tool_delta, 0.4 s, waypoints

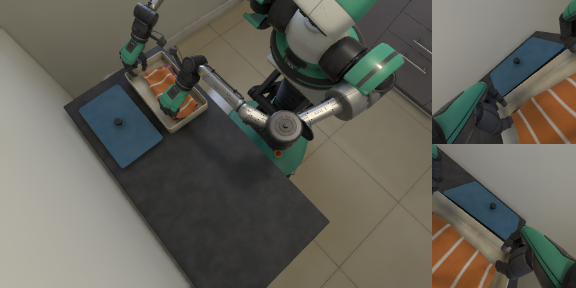R -292 856 610, 0 100 0, -75 0 -67, 13, tips 15 27 124, 15 66 126, 6 44 74, -10 40 66, -21 39 59. L -152 853 447, 0 100 1, 80 0 60, 13, tips 15 -27 124, 15 -66 126, 7 -43 74, -10 -40 66, -21 -39 59. Base. Camera 936, 1 94 34, 100 -1 0

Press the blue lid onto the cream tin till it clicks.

R537572472500500501507t500494500i500506500m500500499r500500500l499500499 L463511462500499504504t500503500i499497500m500500500r500500499l500500500 B500500500
